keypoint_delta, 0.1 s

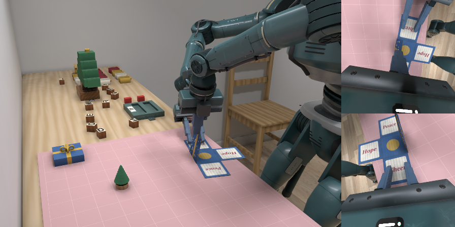R 82 441 894, 14 68 -72, -98 0 -19, 31. L 74 366 807, -6 97 26, 98 1 19, 0. Base. Camera 462, 0 37 93, 100 0 0

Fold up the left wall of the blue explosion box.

R501502500500501501500502501 L534511513503504485503504485 B500500500
